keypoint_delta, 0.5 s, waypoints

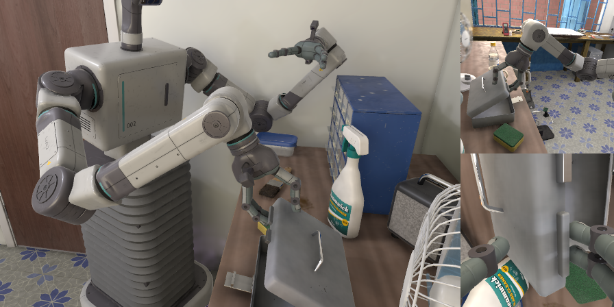R 101 405 603, 47 88 -11, -86 48 17, 49, tips 0 -33 146, 12 33 147, -12 33 147. L 189 168 1006, -48 7 -88, -88 -5 47, 126, tips 0 75 145, 12 -74 147, -12 -74 147. Camera 565, 0 42 91, 100 0 0

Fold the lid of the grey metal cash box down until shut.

R462559503519479507535489502t500500500i500500500m500498500 L500500500500500500500500500
